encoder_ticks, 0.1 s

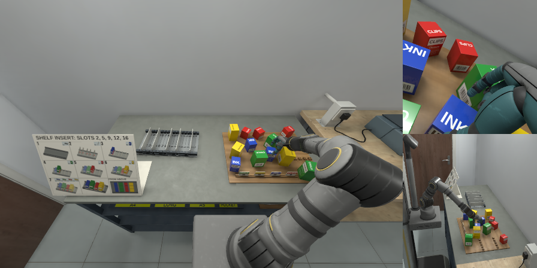R joints 59 27 22 106 43 27 -58, 483 -222 96, 7 25 -97, 97 -24 0, 36, tips 13 6 105, 13 73 106, 5 37 62. Torso joints 558. Base. Head 0 46. Camera 20 158 682, 70 0 -72, 0 -100 0
2718,2352,2300,3252,2537,2353,1393,36,13,6,105,13,73,106,5,37,62,558,0,0,2048,2048,2570

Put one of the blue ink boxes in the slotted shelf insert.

2720,2377,2304,3253,2542,2330,1376,36,13,6,105,13,73,106,5,37,62,558,0,0,2048,2047,2570
